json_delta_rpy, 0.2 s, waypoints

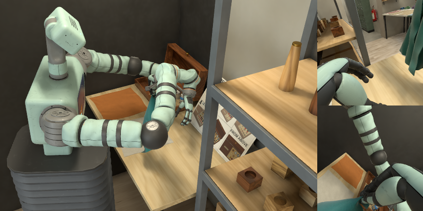R 368 94 382, -5 17 -98, -31 94 18, 0, tips 10 34 105, 18 38 104, 7 44 106. L 496 161 181, -50 -21 -84, -37 93 -1, 55, tips 13 -6 104, 18 -73 105, 3 -73 105. Base. Camera 313 -1149 1218, 5 81 -59, 100 -6 0

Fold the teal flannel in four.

{"right": {"position": {"x": 0.1, "y": -0.2, "z": 0.0}, "thumb": {"thumb_x": 5.8, "thumb_y": 30.3, "thumb_z": -14.9}, "index": {"index_x": -2.8, "index_y": -16.0, "index_z": -9.0}, "middle": {"middle_x": -3.0, "middle_y": -10.9, "middle_z": -4.9}}, "left": {"position": {"x": -9.7, "y": 17.6, "z": 2.6}, "rotation": {"roll": -0.9, "pitch": 1.9, "yaw": 7.5}, "thumb": {"thumb_x": 0.0, "thumb_y": 0.1, "thumb_z": 0.0}, "index": {"index_x": -0.1, "index_y": 0.0, "index_z": -0.1}, "middle": {"middle_x": 0.0, "middle_y": -0.2, "middle_z": 0.0}}}
